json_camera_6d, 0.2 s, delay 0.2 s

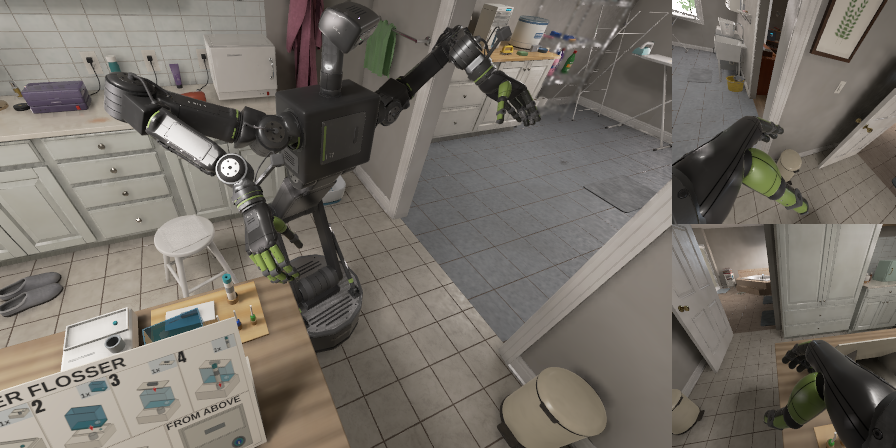R -86 73 645, 59 64 50, -2 63 -78, 75, tips 15 2 124, 21 93 125, 4 92 125, -12 93 122, -27 94 107. L 474 -274 785, 16 98 -11, -95 12 -29, 96, tips 15 12 123, 21 -106 124, 4 -106 125, -13 -107 122, -28 -104 102. Base. Camera 781, 8 -72 -69
{"right": {"position": [-0.086, 0.073, 0.645], "rotation": [0.807, -0.451, -0.381, -0.018, 0.626, -0.779], "gripper": 0.075, "thumb": [0.015, 0.002, 0.124], "index": [0.021, 0.093, 0.125], "middle": [0.004, 0.092, 0.125], "ring": [-0.012, 0.093, 0.122], "little": [-0.027, 0.094, 0.107]}, "left": {"position": [0.474, -0.274, 0.785], "rotation": [0.268, -0.153, -0.951, -0.950, 0.124, -0.288], "gripper": 0.096, "thumb": [0.015, 0.012, 0.123], "index": [0.021, -0.106, 0.124], "middle": [0.004, -0.106, 0.125], "ring": [-0.013, -0.107, 0.122], "little": [-0.028, -0.104, 0.102]}, "base": [0.000, 0.000, 0.000]}

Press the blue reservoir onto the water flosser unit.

{"right": {"position": [-0.184, 0.096, 0.655], "rotation": [0.866, -0.463, -0.188, 0.170, 0.627, -0.760], "gripper": 0.076, "thumb": [0.015, 0.002, 0.124], "index": [0.021, 0.093, 0.125], "middle": [0.004, 0.092, 0.125], "ring": [-0.012, 0.093, 0.122], "little": [-0.027, 0.094, 0.108]}, "left": {"position": [0.473, -0.275, 0.786], "rotation": [0.268, -0.153, -0.951, -0.950, 0.124, -0.288], "gripper": 0.096, "thumb": [0.015, 0.012, 0.123], "index": [0.021, -0.106, 0.124], "middle": [0.004, -0.106, 0.125], "ring": [-0.013, -0.107, 0.122], "little": [-0.028, -0.104, 0.102]}, "base": [0.000, 0.000, 0.000]}
